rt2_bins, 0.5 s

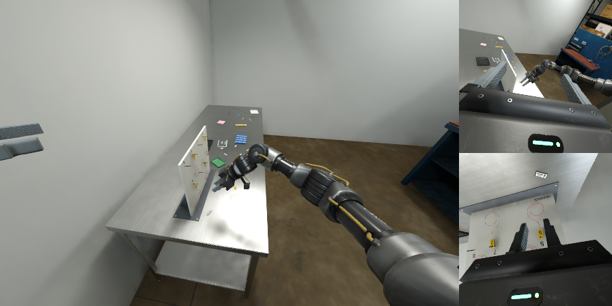R 655 -23 172, 19 62 -76, -95 30 1, 32. L 415 290 606, 62 -77 -12, -77 -63 11, 110. Base. Camera 137 -13 734, 81 -12 -58, -15 -99 0

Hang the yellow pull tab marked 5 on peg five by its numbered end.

1 128 128 128 128 128 128 181 128 128 128 128 128 128 0 128 128 128
